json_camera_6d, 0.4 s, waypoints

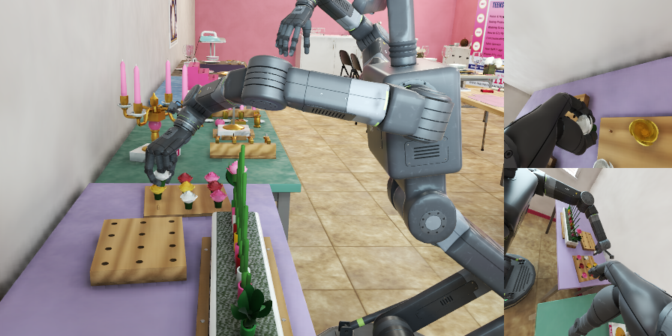R 143 -358 1549, -3 96 29, -53 23 -81, 96, tips 15 -12 123, 21 106 124, 4 106 125, -13 107 122, -28 104 102. L -230 30 1276, -6 97 23, 74 -11 66, 14, tips 15 -30 123, 24 -58 125, 6 -59 125, -10 -42 58, -22 -41 52. Base. Camera 501, 3 -96 -29
{"right": {"position": [0.143, -0.358, 1.549], "rotation": [0.847, 0.177, -0.502, -0.531, 0.233, -0.815], "gripper": 0.096, "thumb": [0.015, -0.012, 0.123], "index": [0.021, 0.106, 0.124], "middle": [0.004, 0.106, 0.125], "ring": [-0.013, 0.107, 0.122], "little": [-0.028, 0.104, 0.102]}, "left": {"position": [-0.230, 0.030, 1.276], "rotation": [-0.670, -0.208, 0.712, 0.740, -0.111, 0.664], "gripper": 0.014, "thumb": [0.015, -0.030, 0.123], "index": [0.024, -0.058, 0.125], "middle": [0.006, -0.059, 0.125], "ring": [-0.010, -0.042, 0.058], "little": [-0.022, -0.041, 0.052]}, "base": [0.000, 0.000, 0.000]}

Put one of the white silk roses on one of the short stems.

{"right": {"position": [0.143, -0.358, 1.548], "rotation": [0.847, 0.178, -0.501, -0.531, 0.234, -0.814], "gripper": 0.096, "thumb": [0.015, -0.012, 0.123], "index": [0.021, 0.106, 0.124], "middle": [0.004, 0.106, 0.125], "ring": [-0.013, 0.107, 0.122], "little": [-0.028, 0.104, 0.102]}, "left": {"position": [-0.136, -0.029, 1.181], "rotation": [-0.546, -0.095, 0.832, 0.836, -0.004, 0.548], "gripper": 0.000, "thumb": [0.015, -0.035, 0.123], "index": [0.023, -0.056, 0.124], "middle": [0.006, -0.056, 0.124], "ring": [-0.010, -0.042, 0.057], "little": [-0.021, -0.041, 0.052]}, "base": [0.000, 0.000, 0.000]}
